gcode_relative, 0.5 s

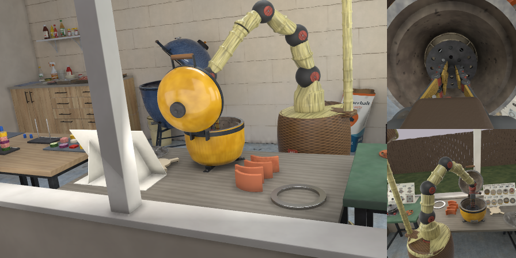R 551 -212 166, 0 1 -100, 92 39 0, 20. Base. Camera 1833 1170 671, -62 -74 -25, -75 66 -11

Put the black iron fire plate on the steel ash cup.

G91 G1 X-0.3 Y-2.8 Z-39.2 A0.1 B0.1 C0.0 S0.0
